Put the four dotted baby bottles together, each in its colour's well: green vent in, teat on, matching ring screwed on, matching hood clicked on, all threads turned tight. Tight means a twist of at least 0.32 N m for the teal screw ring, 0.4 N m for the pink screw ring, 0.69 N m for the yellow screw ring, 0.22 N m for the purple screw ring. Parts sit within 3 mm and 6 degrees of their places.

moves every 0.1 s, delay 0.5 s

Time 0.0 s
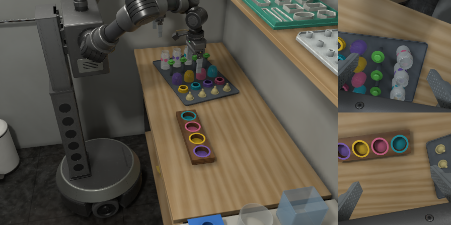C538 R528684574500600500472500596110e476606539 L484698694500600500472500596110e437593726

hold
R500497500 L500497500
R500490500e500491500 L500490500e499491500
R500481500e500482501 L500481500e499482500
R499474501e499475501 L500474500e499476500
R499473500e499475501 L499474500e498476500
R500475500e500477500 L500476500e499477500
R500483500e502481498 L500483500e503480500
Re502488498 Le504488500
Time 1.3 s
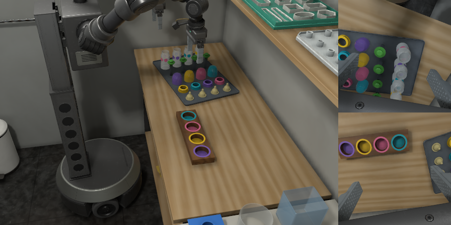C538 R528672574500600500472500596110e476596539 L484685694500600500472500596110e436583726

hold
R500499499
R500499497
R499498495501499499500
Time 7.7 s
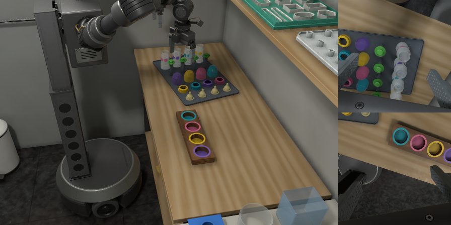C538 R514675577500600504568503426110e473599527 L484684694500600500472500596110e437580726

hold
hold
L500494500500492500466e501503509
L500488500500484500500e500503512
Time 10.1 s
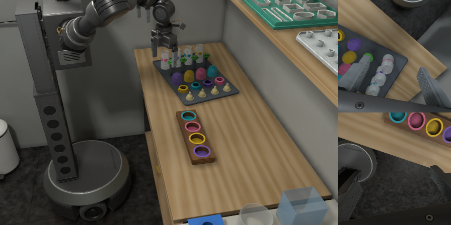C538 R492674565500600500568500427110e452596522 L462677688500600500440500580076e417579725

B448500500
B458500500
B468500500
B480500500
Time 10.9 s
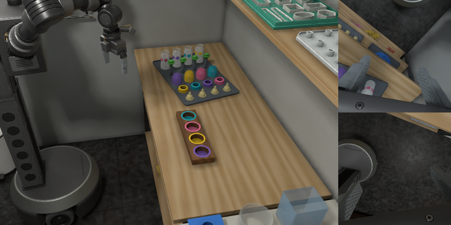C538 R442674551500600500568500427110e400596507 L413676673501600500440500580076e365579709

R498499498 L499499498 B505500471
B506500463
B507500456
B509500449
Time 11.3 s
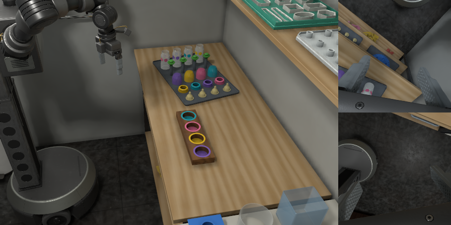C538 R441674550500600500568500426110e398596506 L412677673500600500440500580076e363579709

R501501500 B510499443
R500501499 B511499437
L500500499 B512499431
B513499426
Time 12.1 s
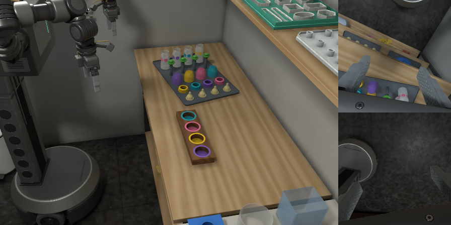C538 R425674519500600500546500411110e374596489 L430677645500600500463500593076e390579694

B515499416
B515499415
B514499418
B514499419
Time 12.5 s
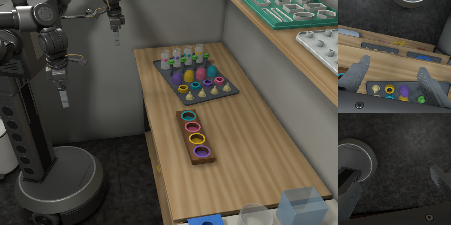C538 R401674493500600500521500402110e341596478 L439677614500600500489500599076e416579670

B513499423
B513499425
B512499431
B511499436
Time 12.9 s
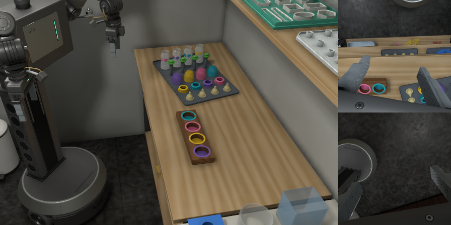C538 R377674478500600500499500400110e319596475 L441677587500600500511500599076e428579650

R501500501 B510499440
B509499447
B508499454
B507499462
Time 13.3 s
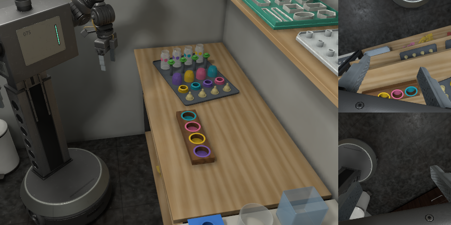C538 R349674468500600500476500403110e291596479 L436677559500600500534500594076e438579623

B506499469
R502499500 L501500501 B504499478
B502499486
R502499501 L501500502
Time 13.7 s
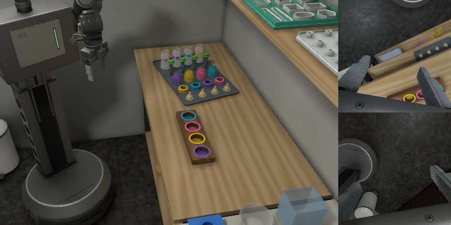C538 R325674464500600500459500409110e267596487 L427677538500600500550500586076e441579597

L501499502 B503499503
B509500513
B516500525
R504502497 L503502498 B522500537
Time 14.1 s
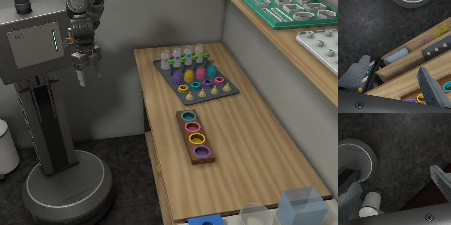C538 R316674464500600500453500412110e261596491 L423677531500600500556500583076e441579589

B528501547
L503501500 B533501557
R503499500 B538502564
R502499501500499500500 L502500501500499500500 B543503571
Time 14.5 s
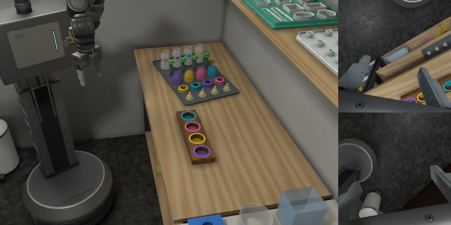C538 R319674463500600500454500411110e262596489 L425676531500600500555500583076e442579588

B546503577
L502501500 B549504581
B551504583
B553505584
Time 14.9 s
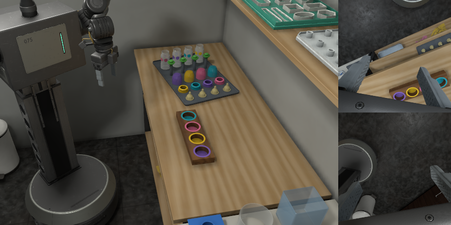C538 R347674451500600500466500406110e284596472 L443677533500600500543500590076e451579592

B552505583
B551505583
B550505578
B547504571
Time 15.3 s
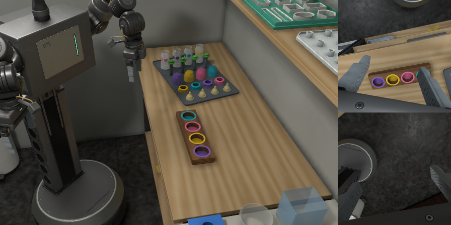C538 R402674440500600500492501400110e341596443 L474677545500600500518500598076e468579605

B544504566
B540503560
B534503551
B529502543
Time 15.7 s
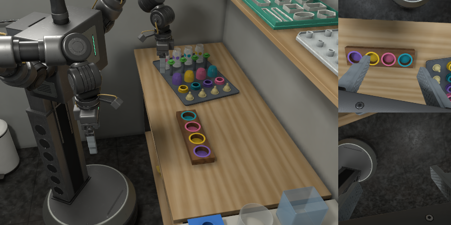C538 R450674444500600500514500401110e382596434 L497677561500600500497500600076e477579616

R497499500 B523502535
R497499499 L498499499 B516502524
B509501515
R496499498 L497499498500501500500
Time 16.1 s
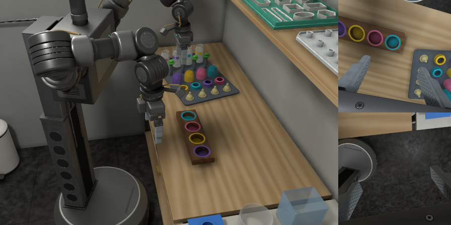C538 R492674455500600500532500405110e429596432 L516677578500600500478500597076e485579630

hold
hold
hold
hold
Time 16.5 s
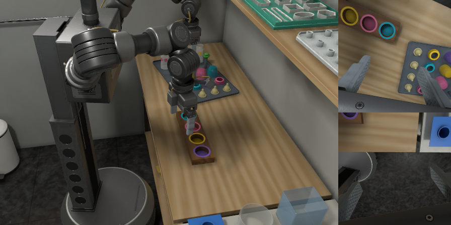C538 R511674463500600500541500409110e454596435 L523677589500600500468500595076e488579638

hold
R500500500500501500500
hold
hold
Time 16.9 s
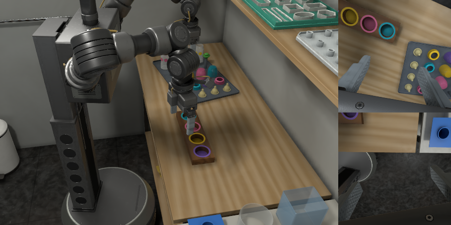C538 R510674463500600500541500409110e455596435 L522677588500600500469500595076e489579638

hold
hold
L502499507500499500500 B500500500
L503498515500497500500e503503516
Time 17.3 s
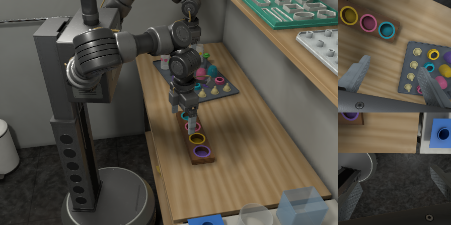C538 R511674463500600500541500409110e456596435 L523677589500600500469500595076e488579638

L506502528500492500500e507508528
L508509539500487500500e512515538
L511516549500482500500e514521546
L512519554500479500500e514527551
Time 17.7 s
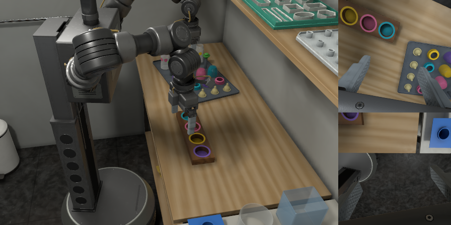C538 R511674463500600500541500409110e456596435 L523677589500600500469500595076e488579638

L512520556500477500500e512531552
L512519555501475500500e509532551
L512520555501474500500e506535549
L512520555501473500500e500531544
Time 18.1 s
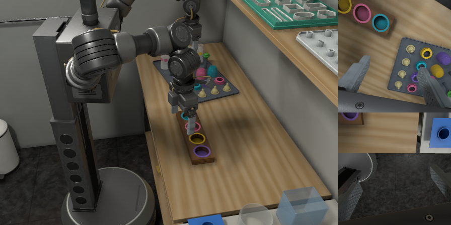C538 R511674463500600500541500409110e456596435 L525679601500600500456500590076e490582648

L512521555500472500500
L512520555501471500500
L511520554501471500500
L512520555501471500500
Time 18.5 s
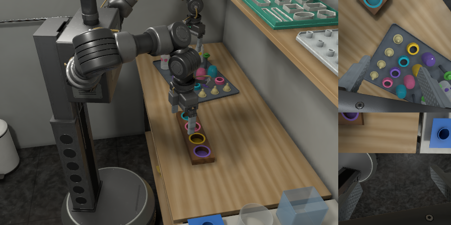C538 R511674463500600500541500409110e456596435 L529686623500600500430500571076e494594669

L512520554500471500500
L512521554500471500500e490519524
L512520554501471499500
L512520555501471499500
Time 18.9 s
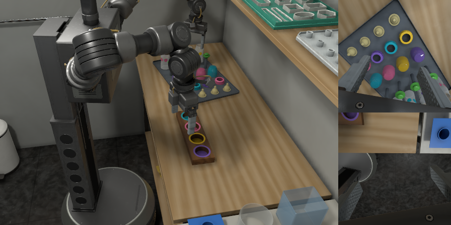C538 R511674463500600500541500409110e456597435 L533695645499600500408500539076e492605686

L512521554501471500500
L512521555501471500500e496528517
L513521555501471500500e497526514
L513521554500472499500e500521509
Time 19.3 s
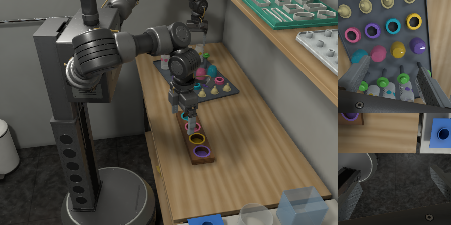C538 R511674463500600500541500409110e456597435 L537703667499600499400499500076e488614697

L513521554500474499500e504518504
L512521554501475499500e506523503
L512521553501476500500e511524498
L513522552501477500500e516525493
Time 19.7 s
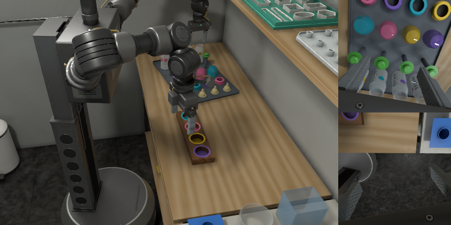C538 R511674463500600500541500409110e456596435 L541711689499600500408499460076e485623704

L513521548501480499500e521528488
L512521543501484499500
L508518530500490499500
L506514518500495499500
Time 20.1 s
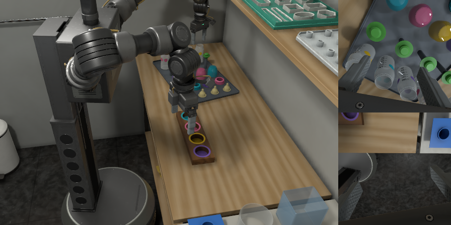C538 R511674463500600500541500409110e456596435 L545720711499600500429499430076e486632707

L503508507
hold
hold
hold
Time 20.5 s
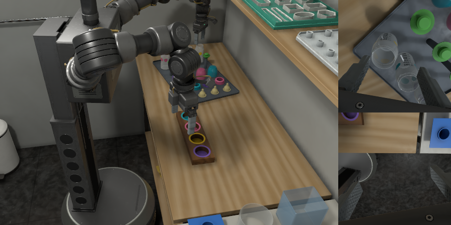C538 R511674463500600500541500409110e456597435 L548729730499600500450499414076e494643703

hold
L502510500
L502522500
L501532500e507526495
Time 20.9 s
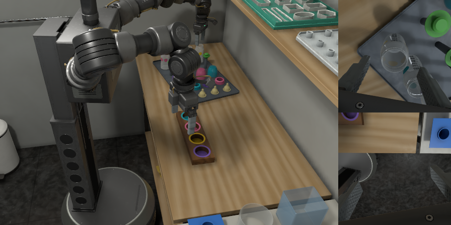C538 R511674463500600500541500409110e456596435 L549732733500600500452500412076e497648700

L501535500
L500529501
L500520500
L500510500
hold
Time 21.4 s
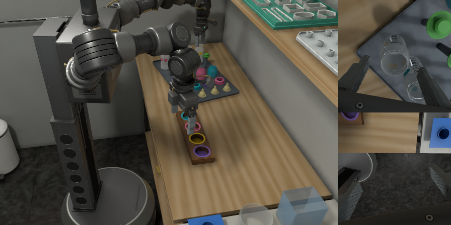C538 R511674463500600500541500409110e456597435 L549735733500600500452500412076e498650700

hold
L499499500500500500476
hold
hold
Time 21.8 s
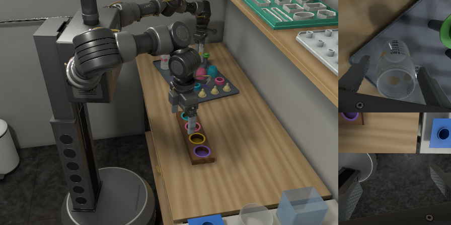C538 R511674463500600500541500409110e456596435 L550747734500600500452500412076e500659697

L500500500
hold
hold
hold
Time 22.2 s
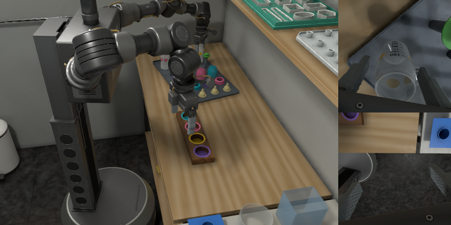C538 R511674463500600500541500409110e456596435 L550748733500600500452500412076e500660697

L500500500500500500495
hold
hold
L500489500
